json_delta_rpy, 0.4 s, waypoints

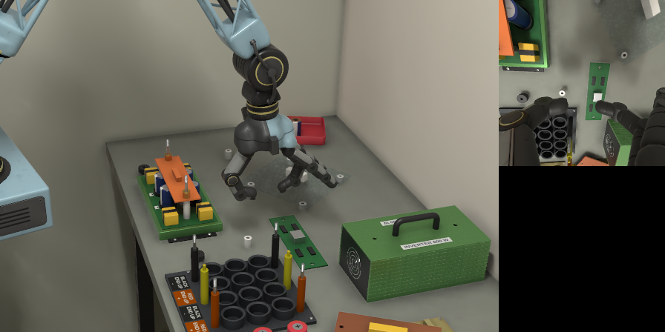R 599 -139 104, 8 -1 -100, 97 -23 8, 43, tips 0 -35 158, 30 125 157, 0 32 160, -30 125 157. Base. Camera -180 -1329 922, 46 75 -47, 86 -52 2

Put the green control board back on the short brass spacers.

{"arm": {"position": {"x": 47.5, "y": -45.1, "z": -58.1}, "rotation": {"roll": -0.7, "pitch": -0.1, "yaw": 0.0}, "thumb": {"thumb_x": 0.0, "thumb_y": 1.6, "thumb_z": -0.5}, "index": {"index_x": 0.0, "index_y": -0.7, "index_z": 0.1}, "middle": {"middle_x": 0.0, "middle_y": 0.1, "middle_z": -0.1}, "ring": {"ring_x": 0.0, "ring_y": 0.1, "ring_z": -0.1}}}
